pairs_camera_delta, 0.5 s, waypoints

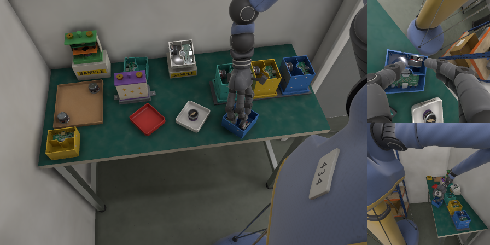R 203 -24 1036, 7 90 44, -56 40 -73, 53, tips 0 -62 177, 15 0 171, -15 27 178. Base. Camera 980, -1 -52 -85

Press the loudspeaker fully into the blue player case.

position x=+18 y=-10 z=+6 rotation rx=+5.9 ry=-44.5 rz=-25.4 grip=-1 thumb thumb_x=+0 thumb_y=+0 thumb_z=+0 index index_x=+0 index_y=+0 index_z=+0 middle middle_x=+0 middle_y=+0 middle_z=+0 | base forward=+0 left=+0 turn_left=+0.0
